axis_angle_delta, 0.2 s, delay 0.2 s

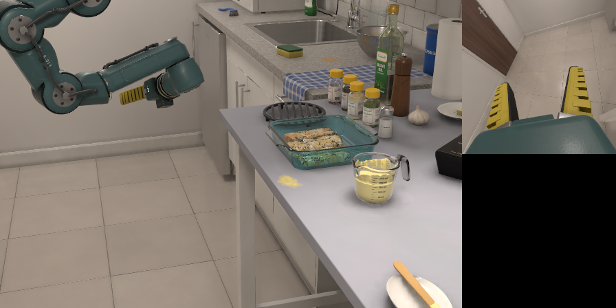R 135 241 96, -38 81 -44, 92 35 -16, 92. Base. Camera -26 -1342 592, 23 89 -39, 97 -25 -2

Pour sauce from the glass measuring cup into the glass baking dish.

position: 3.8 -3.9 0.4; rotation: 0.32 -0.18 -0.93 34.5
base: 0.0 0.0 0.0
